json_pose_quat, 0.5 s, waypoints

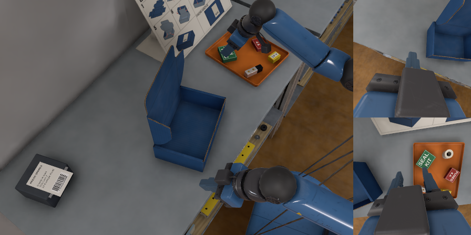R 505 -309 927, 39 -15 -91, -20 -98 7, 54. L 408 208 962, 69 -3 -72, -2 -100 2, 0. Base. Camera 323 530 1818, 23 -48 -85, -92 -38 -4
{"right": {"position": [0.505, -0.309, 0.927], "rotation": [0.055, 0.973, -0.091, 0.206], "gripper": 0.054}, "left": {"position": [0.408, 0.208, 0.962], "rotation": [0.012, 0.929, -0.006, 0.371], "gripper": 0.000}, "base": [0.000, 0.000, 0.000]}

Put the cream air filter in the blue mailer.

{"right": {"position": [0.507, -0.458, 0.881], "rotation": [0.045, 0.953, -0.250, 0.165]}}
